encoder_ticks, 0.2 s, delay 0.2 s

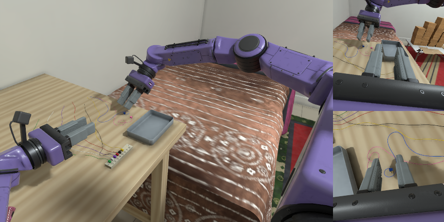R joints 99 19 49 41 18 -75 111, 698 -113 44, 8 74 -66, 99 -11 0, 30. L joints 67 45 106 71 146 77 -119, 602 109 114, 0 -100 0, -100 0 0, 26. Torso joints 627. Camera 150 371 486, 50 -67 -54, -78 -62 5
3171,2265,2606,2514,2254,1192,3307,30,2807,2555,3253,2853,3704,2927,692,26,627

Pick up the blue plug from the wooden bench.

3158,2258,2605,2500,2255,1191,3301,24,2806,2555,3253,2853,3704,2927,692,26,627
